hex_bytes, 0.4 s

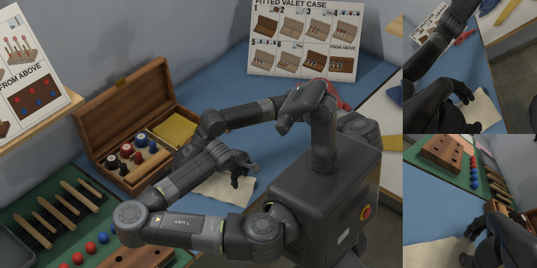R -113 1469 1321, -1 100 0, -90 0 -43, 29, tips 15 25 124, 24 69 126, 6 69 126, -10 40 66, -21 39 59. L 51 1374 1232, 0 100 0, -43 0 -90, 40, tips 15 -19 124, 23 -74 125, 6 -74 125, -10 -40 66, -22 -39 60. Base. Camera 1496, -3 69 72, 100 5 0

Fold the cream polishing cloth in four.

8007FB862800800800B26800800800800800800800800800800800800800800800800800800800800800937800800800800800800800800800800800800800800800800800800
